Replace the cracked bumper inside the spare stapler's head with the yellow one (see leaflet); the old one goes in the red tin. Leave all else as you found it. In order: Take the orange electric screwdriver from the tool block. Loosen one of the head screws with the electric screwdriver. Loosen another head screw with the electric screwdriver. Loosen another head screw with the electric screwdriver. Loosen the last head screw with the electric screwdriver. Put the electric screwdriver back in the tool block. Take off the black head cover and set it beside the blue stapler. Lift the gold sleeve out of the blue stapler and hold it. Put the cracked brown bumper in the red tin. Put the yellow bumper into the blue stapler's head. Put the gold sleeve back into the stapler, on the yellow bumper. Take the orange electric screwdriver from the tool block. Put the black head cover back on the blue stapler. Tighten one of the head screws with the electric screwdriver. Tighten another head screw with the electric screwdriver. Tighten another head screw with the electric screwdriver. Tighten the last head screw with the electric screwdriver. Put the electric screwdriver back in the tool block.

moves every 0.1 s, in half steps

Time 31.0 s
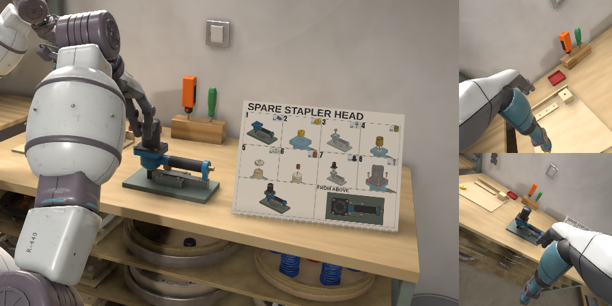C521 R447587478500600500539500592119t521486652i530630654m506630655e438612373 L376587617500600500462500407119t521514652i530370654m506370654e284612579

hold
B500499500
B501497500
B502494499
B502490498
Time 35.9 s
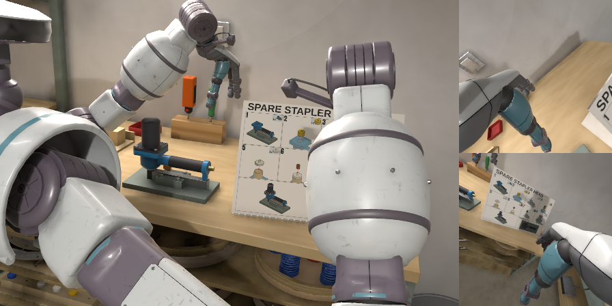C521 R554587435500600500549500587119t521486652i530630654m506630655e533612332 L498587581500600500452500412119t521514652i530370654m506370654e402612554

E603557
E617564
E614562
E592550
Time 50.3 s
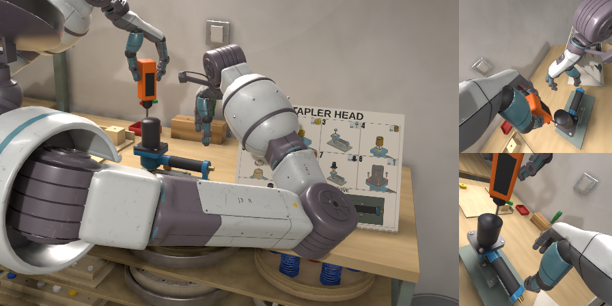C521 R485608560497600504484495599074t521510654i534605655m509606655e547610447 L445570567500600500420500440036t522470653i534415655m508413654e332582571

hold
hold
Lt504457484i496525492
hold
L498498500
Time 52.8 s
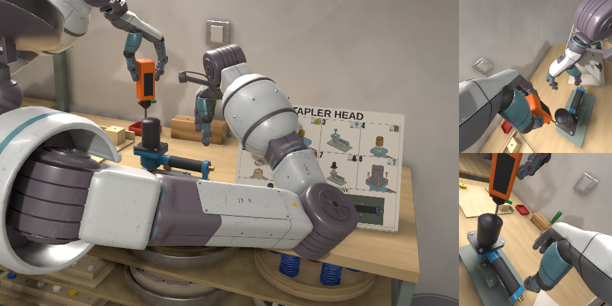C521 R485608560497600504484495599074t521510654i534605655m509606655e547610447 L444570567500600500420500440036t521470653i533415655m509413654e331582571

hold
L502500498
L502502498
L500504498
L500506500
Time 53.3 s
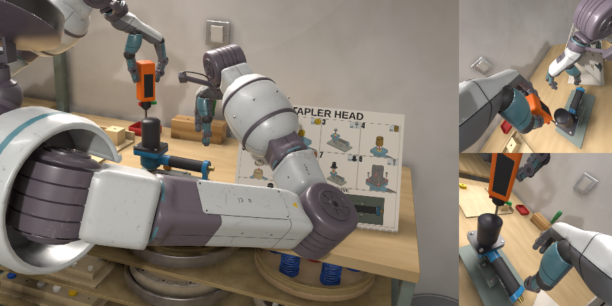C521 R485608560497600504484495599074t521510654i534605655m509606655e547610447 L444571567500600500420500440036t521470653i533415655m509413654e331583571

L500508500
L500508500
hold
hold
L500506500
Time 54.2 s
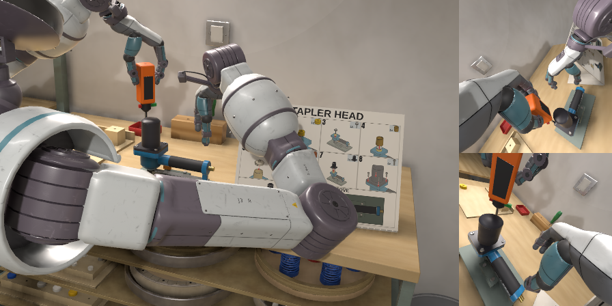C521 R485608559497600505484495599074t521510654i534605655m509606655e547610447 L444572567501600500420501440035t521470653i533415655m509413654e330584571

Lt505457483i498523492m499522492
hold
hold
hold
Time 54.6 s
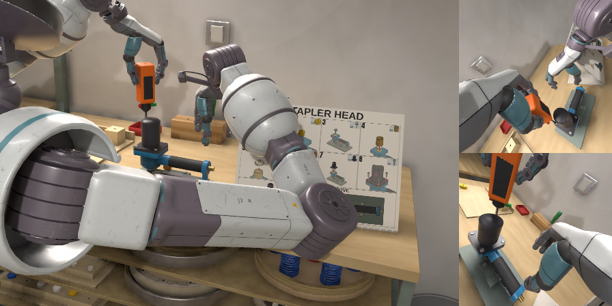C521 R485608559497600505484495599074t521510654i534605655m509606655e547610447 L444572567501600500420501440035t521470653i533416654m509413654e330584571

hold
hold
hold
L501522504
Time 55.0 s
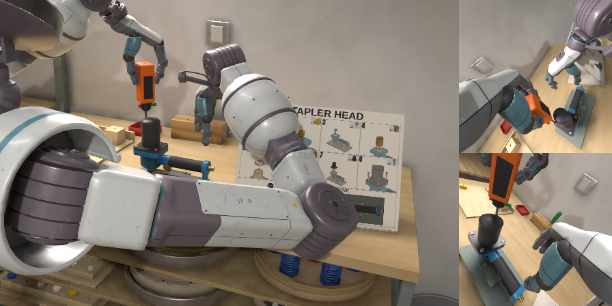C521 R485608559497600505484495599074t521510654i534605655m509606655e547610447 L444572567501600500420501440035t521470653i533416654m509413654e330584571

hold
hold
L500522502
hold
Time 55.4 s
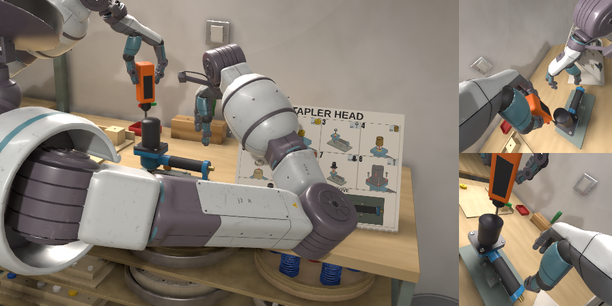C521 R485608559497600505484495599074t521510654i534605655m509606655e547610447 L444572567501600500420501440035t521470653i533416654m509413654e330584571

L503522504
hold
L501522504
hold
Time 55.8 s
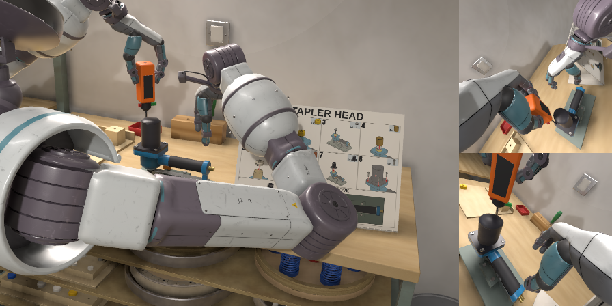C521 R485608559497600505484495599074t521510654i534605655m509606655e547610448 L444572567501600500420501440035t521470653i533416654m509413654e330584571

hold
hold
hold
hold
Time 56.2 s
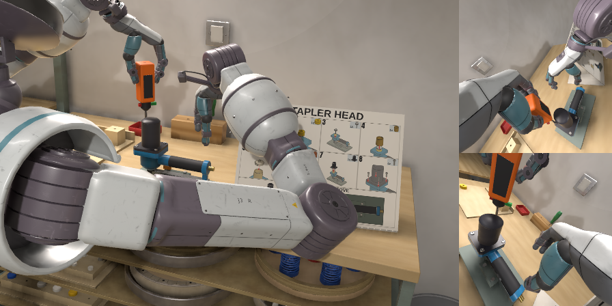C521 R485608559497600505484495599074t521510654i534605655m509606655e547610447 L444572567501600500420501440035t521470653i533416654m509413654e330584571

hold
hold
hold
hold
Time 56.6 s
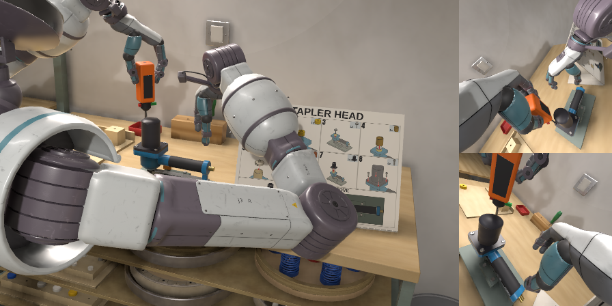C521 R485608559497600505484495599074t521510654i534605655m509606655e547610448 L444572567501600500420501440035t521470653i533416654m509413654e330584571

hold
hold
hold
hold
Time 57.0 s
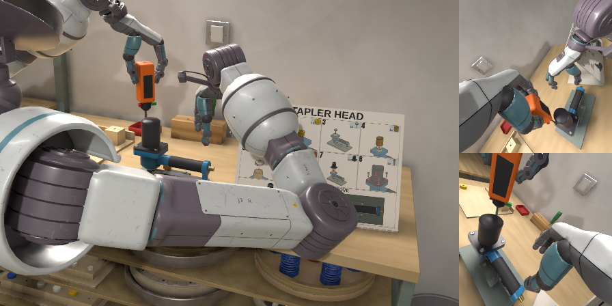C521 R485608559497600505484495599074t521510654i534605655m509606655e547610447 L444572567501600500420501440035t521470653i533416654m509413654e330584571

hold
hold
hold
L502510502
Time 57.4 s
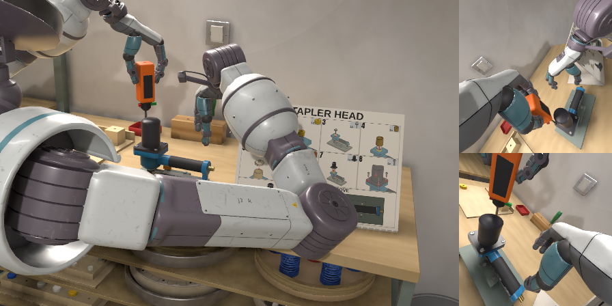C521 R485608559497600505484495599074t521510654i534605655m509606655e547610447 L444572567501600500420501440035t521470653i533416654m509413654e330584571

L502498502
L500488502
L498478498
L491480487
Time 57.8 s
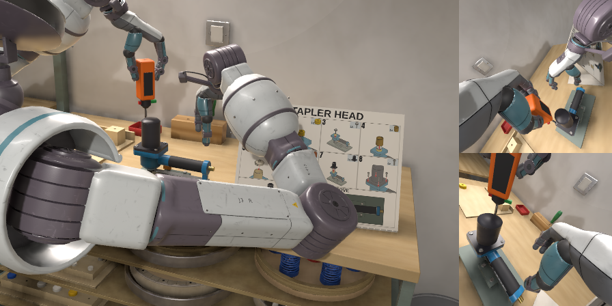C521 R485608560497600504484495599074t521510654i534605655m509606655e547610448 L444569567500600500420500440036t521470653i533416654m509413654e331582571

L483492473498500500500e487488498
L480502459e469474496
L485504452496500503500e471464495
L493502454
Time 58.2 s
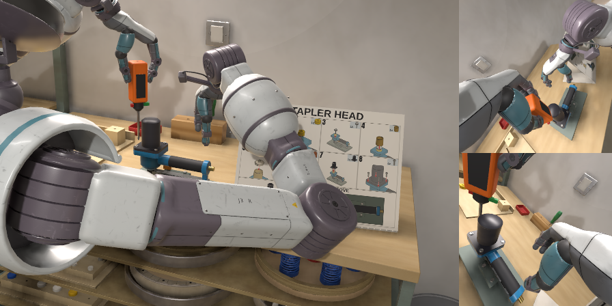C521 R485608560497600504484495599074t521510654i534605655m509606655e547611448 L440570558499600498420498440036t521470653i533416654m509413654e327578571

L499504464496500501500
L503504481
L501500496
hold
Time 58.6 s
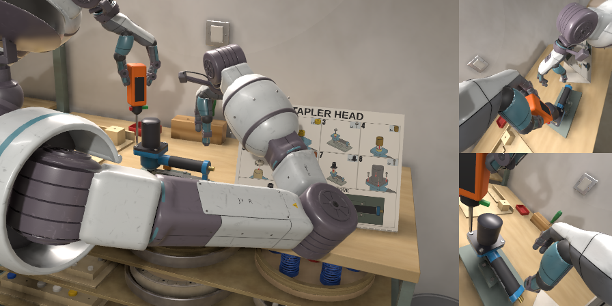C521 R485608560497600504484495599074t521510654i534605655m509606655e547611448 L441570554499600497420497440036t521470653i533416654m509413654e327577571

hold
hold
hold
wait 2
L498500502
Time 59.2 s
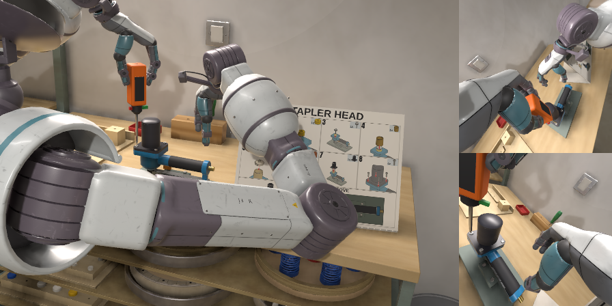C521 R485608560497600504484495599074t521510654i534605655m509606655e547611448 L441570554499600497420497440036t521470653i533416654m509413654e327577571

hold
L498500502
L500502502
L500506502
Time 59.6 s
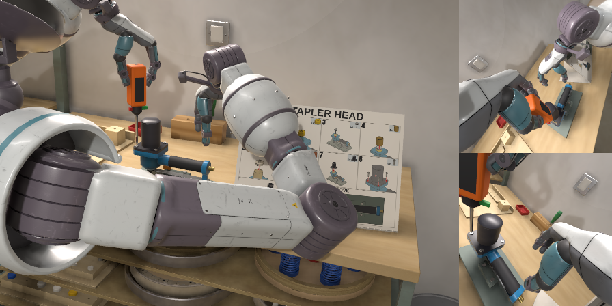C521 R485608560497600504484495599074t521510654i534605655m509606655e547611448 L441571555499600497420497440036t521470653i533416654m509413654e327578571

L500508500
L498508500
hold
L500502498
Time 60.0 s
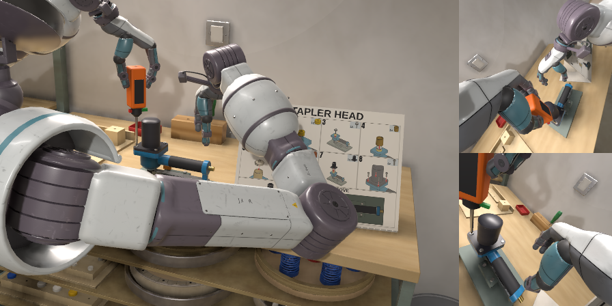C521 R485608560497600504484495599074t521510654i534605655m509606655e547611448 L440572555499600497420497440036t521470653i533416654m509413654e326578570

hold
hold
L500508500
L500514500
L500518500
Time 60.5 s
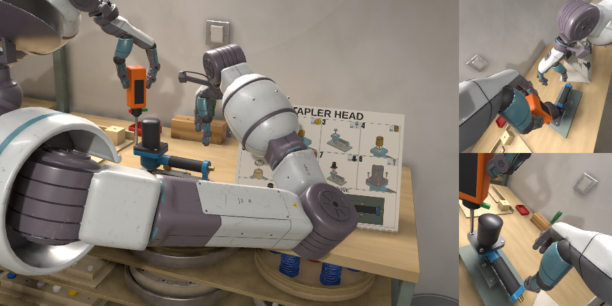C521 R485608559497600505484495599074t521510654i534605655m509606655e547611448 L440572555499600497420498440036t521470653i533416654m509413654e326579570

L500524502
hold
hold
hold
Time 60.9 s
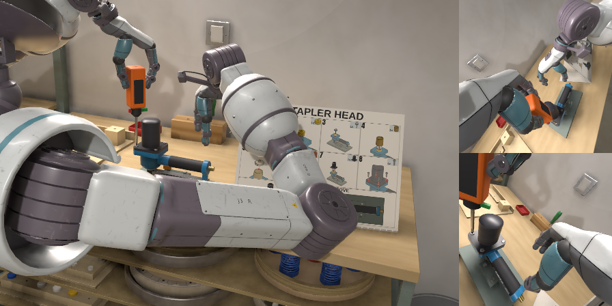C521 R485608559497600505484495599074t521510654i534605655m509606655e547611448 L440572555500600497420498440035t521471653i533416654m509414654e326579570

hold
hold
hold
hold
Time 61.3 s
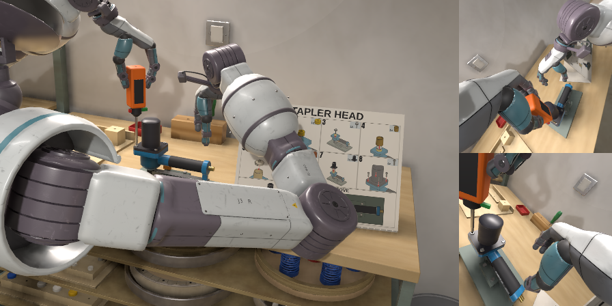C521 R485608559497600505484495599074t521510654i534605655m509606655e547611448 L440572555500600497420498440035t521471653i533416654m509414654e326579570

hold
L502524502
hold
hold
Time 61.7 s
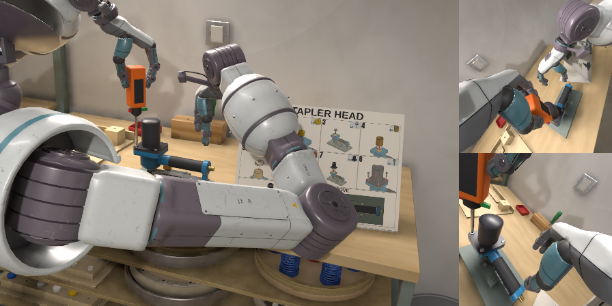C521 R485608559497600505484495599074t521510654i534605655m509606655e547611448 L440572555500600497420498440035t521471653i533416654m509414654e326579570

hold
hold
hold
L501524504
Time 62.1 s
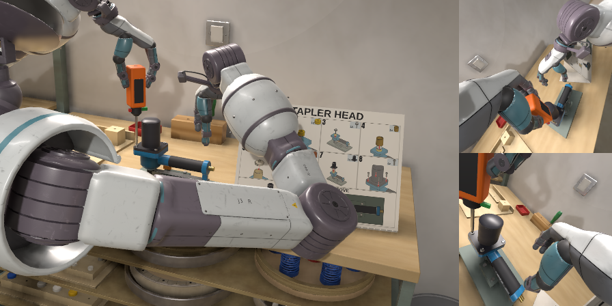C521 R485608559497600505484495599074t521510654i534605655m509606655e547611448 L440572555500600497420498440035t521471653i533416654m509414654e326579570

hold
hold
hold
hold
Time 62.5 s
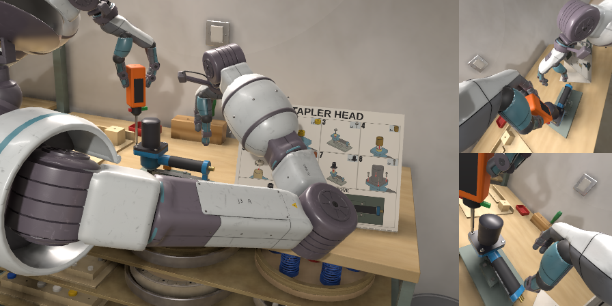C521 R485608559497600505484495599074t521510654i534605655m509606655e547611448 L440572555500600497420498440035t521471653i533416654m509414654e326579570

hold
hold
hold
hold
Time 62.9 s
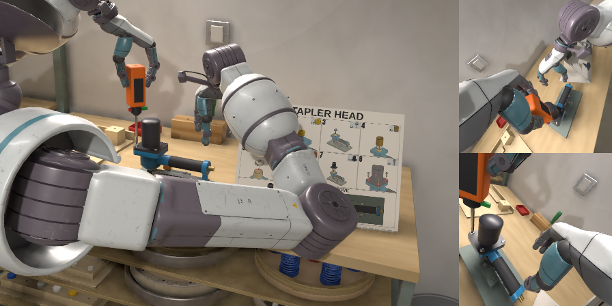C521 R485608559497600505484495599074t521510654i534605655m509606655e547611448 L440572555500600497420498440035t521471653i533416654m509414654e326579570

hold
hold
hold
hold
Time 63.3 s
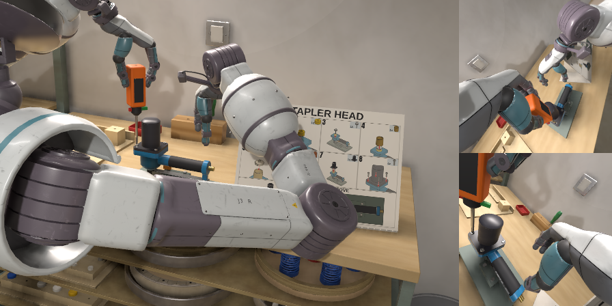C521 R485608559497600505484495599074t521510654i534605655m509606655e547611448 L440572555500600497420498440035t521471653i533416654m509414654e326579570

hold
hold
hold
hold
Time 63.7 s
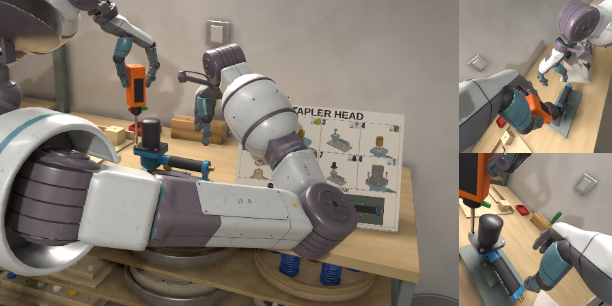C521 R485608559497600505484495599074t521510654i534605655m509606655e547611448 L440572555500600497420498440035t521471653i533416654m509414654e326579570

hold
L502514502
L502502502
L501492504
